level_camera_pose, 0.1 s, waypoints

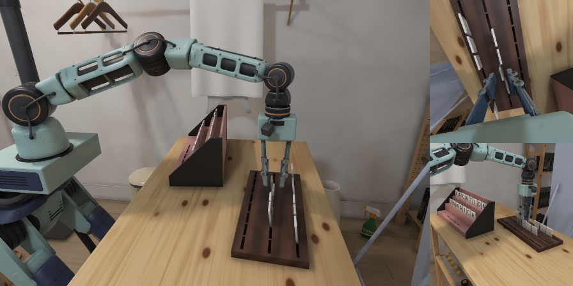R 156 389 667, 0 100 -5, -98 1 22, 31. Base. Camera 482, -1 38 92, 100 3 0
R539597417500600495402501522031 B500500500

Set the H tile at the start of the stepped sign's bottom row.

R539600416500600495402501522031
